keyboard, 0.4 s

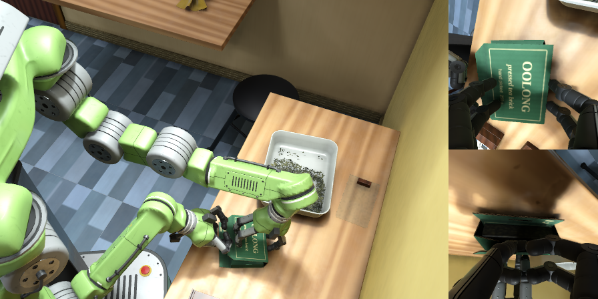R 5 1080 521, 64 75 13, -19 0 98, 0, tips -1 1 145, 18 11 109, -18 11 108, -18 -11 108. L 77 1075 510, -33 94 -1, 94 33 2, 74, tips 18 44 147, 18 -46 147, -18 -42 146, -18 44 147. Base. Camera 1907, 0 80 60, 100 0 0

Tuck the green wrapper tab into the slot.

R> a17 f10 s1 z2 thumb 0 -7 2 L> x17 thumb 0 -6 -1 index 0 11 -1 middle 0 11 -1 ring 0 -9 -1
